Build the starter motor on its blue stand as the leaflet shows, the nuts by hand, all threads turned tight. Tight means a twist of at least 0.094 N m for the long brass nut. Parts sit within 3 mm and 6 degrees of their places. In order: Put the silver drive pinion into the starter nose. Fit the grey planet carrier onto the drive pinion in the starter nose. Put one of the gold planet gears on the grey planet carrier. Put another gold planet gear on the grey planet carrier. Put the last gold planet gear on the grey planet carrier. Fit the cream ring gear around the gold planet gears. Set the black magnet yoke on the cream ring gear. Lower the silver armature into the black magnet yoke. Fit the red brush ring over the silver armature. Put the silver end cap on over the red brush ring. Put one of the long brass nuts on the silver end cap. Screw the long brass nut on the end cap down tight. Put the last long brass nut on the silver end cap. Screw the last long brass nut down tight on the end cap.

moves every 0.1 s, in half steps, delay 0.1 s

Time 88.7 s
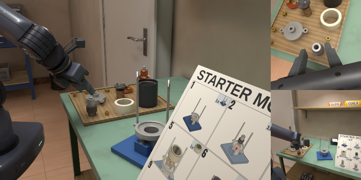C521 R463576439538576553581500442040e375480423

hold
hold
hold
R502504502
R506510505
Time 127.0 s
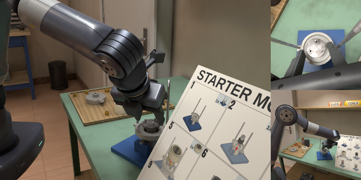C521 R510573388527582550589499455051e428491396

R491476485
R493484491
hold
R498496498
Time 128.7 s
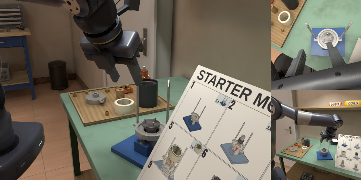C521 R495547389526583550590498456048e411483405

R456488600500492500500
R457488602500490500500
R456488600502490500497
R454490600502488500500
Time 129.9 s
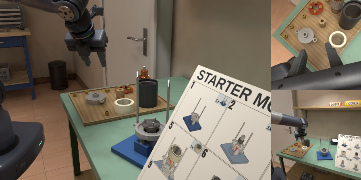C521 R469556448513581557598498481042e384479420

R463564580504486500496
R465564579504486500500
R465564581506486499495
R465562581506486499500
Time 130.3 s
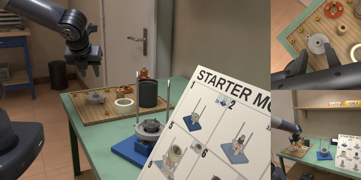C521 R461571466507580560600498491036e386479419

R465562579506486501500
R466558573506488501500
R471550563504490502500
R480536546
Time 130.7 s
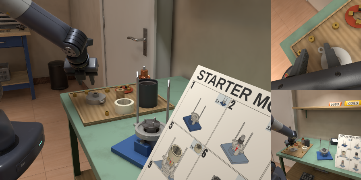C521 R453585484499578563600499502036e398480424

R490522529502496500500
R495510512
hold
hold
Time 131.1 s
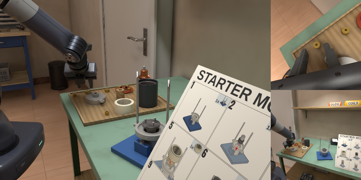C521 R451588488498577564600499503036e402480426

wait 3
R502498498
hold
hold
R500500498
hold
R500502500
R498506504
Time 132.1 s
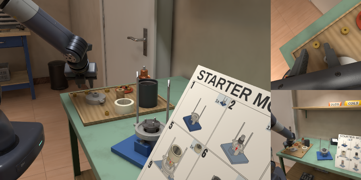C521 R451588488498577564600499503036e402480426

R499514512502500500497
R498524518
R498526522500500500496
R498522520
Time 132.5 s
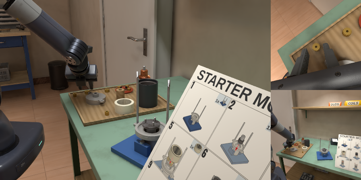C521 R451591490498577564600499504033e405481428

R499518514
R501510508
R500504504
hold
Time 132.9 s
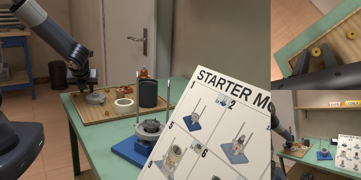C521 R451595494498577564600499504030e409482432

R498500498500500500497
R500498498500500500470
R500498498
hold
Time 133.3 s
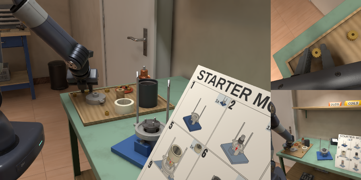C521 R451595494498577564600499504018e409482432

hold
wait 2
R500492498
R500482498
R502466496
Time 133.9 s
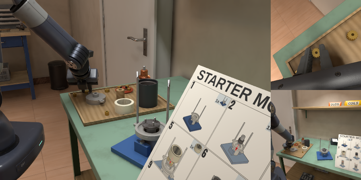C521 R451594494498577564600499504017e408482431

R503456492500502500500
R512448477500506500500
R523448462500512500500
R537450443502518500500
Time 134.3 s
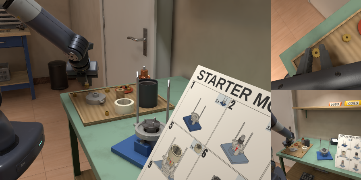C521 R453585491500577564600499500017e399480425

R548454428500522500500
R553458417500526500500
R555460415500528500500
R557460413500528500500
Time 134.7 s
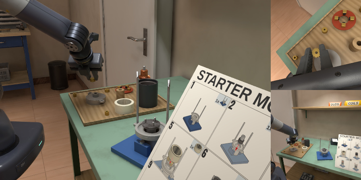C521 R464575475512576564599499483017e392479420

R557460413498528500500
R555460413498526500500
R555460413500526500500
R557462413500526500500
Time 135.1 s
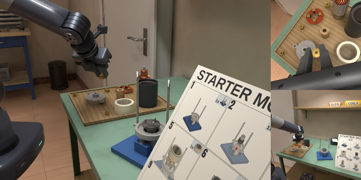C521 R474567459522577560594500466017e389479420

R557460413500526500500
R557460413500526500500
R555460413498524500500
R555460413498522500500
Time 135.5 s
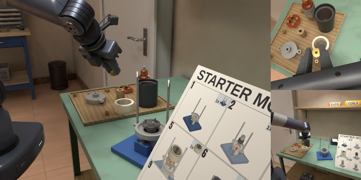C521 R488558438534576554584500446017e392479419

R555460413500522500500
R555460413500520500500
R555460413500518498500
R553460413500518498500
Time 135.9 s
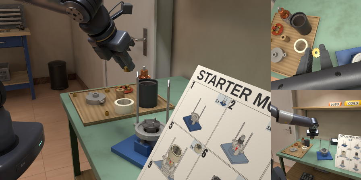C521 R500549419542577548575500434017e400480415

R553460413500518500500
R549466419500514500500
R544476428500512500500
R533496443500510498500
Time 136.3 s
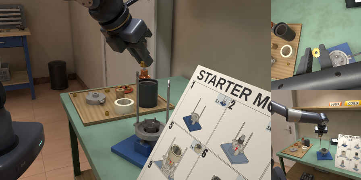C521 R511541401548577543567500426017e409482409

R523518462500506498500
R510540481
R501556494498502500500
R500562500
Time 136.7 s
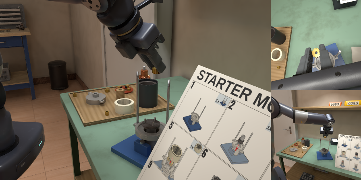C521 R516547394550576541564500423017e414484406

R498564502500500500500
R498564500
R498562498
R498556500
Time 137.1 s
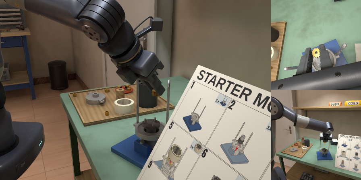C521 R515559394549577541564500423017e416485405

R498548500
R498536500
R498522500
hold
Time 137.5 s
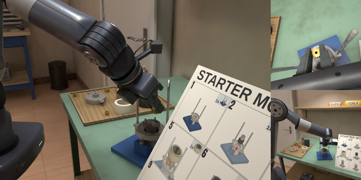C521 R515570394549577541564500423017e420486403

R500502500
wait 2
R498498500
hold
R496498500
R496498502
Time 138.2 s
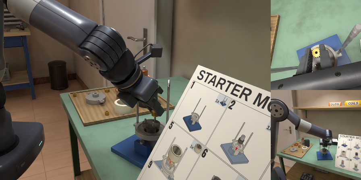C521 R516571394549577541564500423017e420487403

hold
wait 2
R498500500
R500504500
R500508498
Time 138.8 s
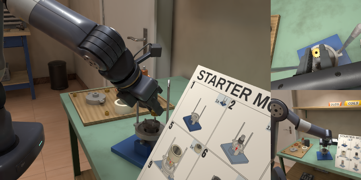C521 R515571394549577541564500423017e420486403

R498510500
R498510500
R500510500
R500510500
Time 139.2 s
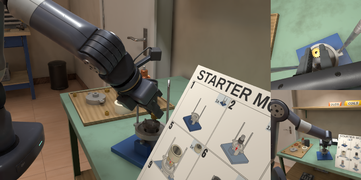C521 R515573394549577541564500423017e421487403

R498510500
R498510500
hold
R498498500
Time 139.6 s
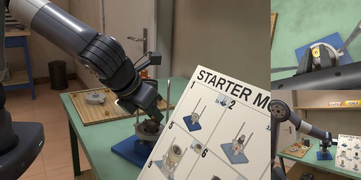C521 R515575394550576541564500423017e422487402

hold
hold
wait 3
R500500498500500500510
hold
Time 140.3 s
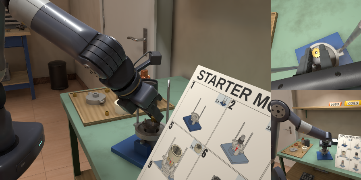C521 R515575394549577541564500423017e422487402

hold
R498498500
hold
R494494499
R489486493
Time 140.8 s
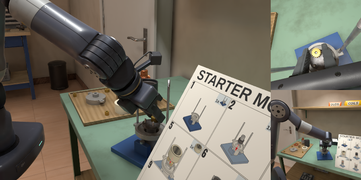C521 R515575394549577541564500423027e422487402

R485476487
R479468484
R481470486
R485478487
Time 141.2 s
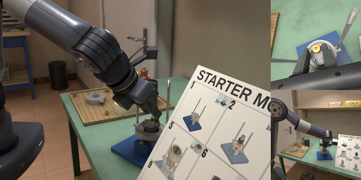C521 R512571392549577541564500423027e418486403

R491488493
hold
hold
hold
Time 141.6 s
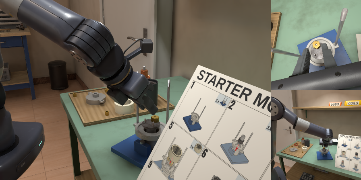C521 R510568390549577541564500423027e416485403

hold
R494492497
R487480491
R476464482
R468450475
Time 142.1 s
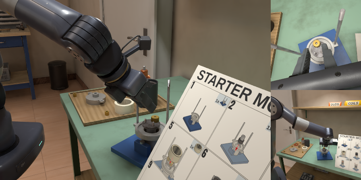C521 R509565389549577541564500423027e415485403

R461444471
R458442478
R458456500498498500500
R462478525498498502500
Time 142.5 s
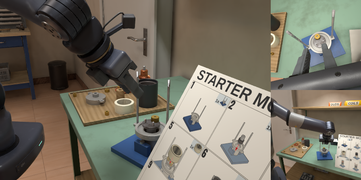C521 R499553384549577541564499423027e405482407

R469502557498498502500
R473520581498496502503
R474530593498494502500
R474534597498492502500
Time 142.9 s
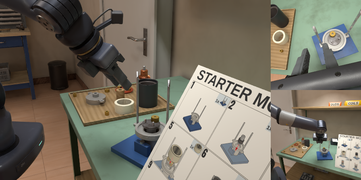C521 R493556400547578541566499425030e397480414

R474534597498490502500
R474534597500490502500
R474532599500490502500
R474532599500488500500
